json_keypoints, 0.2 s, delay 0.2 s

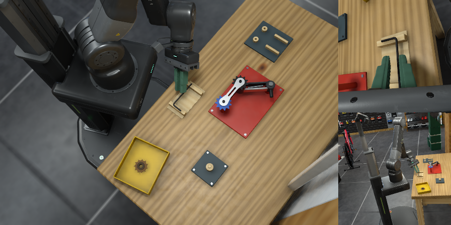R 302 -21 47, 12 -69 -72, -80 36 -48, 13. Camera 494 -456 1109, -18 31 -94, 96 28 -9
{"arm": {"points": [288.0, 61.2, 133.2, 315.7, -27.3, 55.3, 289.2, -15.4, 39.3]}}

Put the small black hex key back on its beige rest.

{"arm": {"points": [300.9, 85.3, 205.1, 347.4, -11.7, 138.6, 283.7, 16.8, 100.3]}}
